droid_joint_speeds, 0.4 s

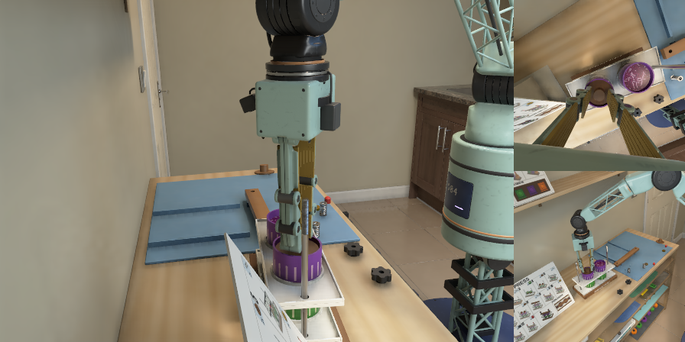R joints -34 47 76 0 57 70, 795 513 179, 0 0 -100, -59 -81 0, 41. Torso joints 155. Camera 957 1107 486, -16 -93 -32, -98 17 -3

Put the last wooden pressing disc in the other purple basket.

[0.01, -0.08, 0.02, 0.00, 0.06, -0.01, 0.73, 0.000]
